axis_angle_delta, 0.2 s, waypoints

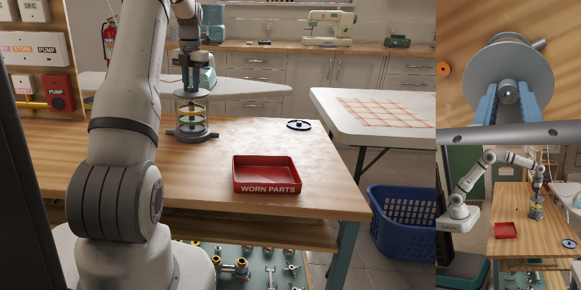R 670 141 177, 0 0 -100, -17 -99 0, 25. Base. Camera -239 -246 431, 86 28 -43, 31 -95 2

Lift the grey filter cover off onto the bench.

position: 0.0 -0.1 4.9; rotation: -0.01 0.02 -1.00 0.5; gripper: 0.0
base: 0.0 0.0 0.0
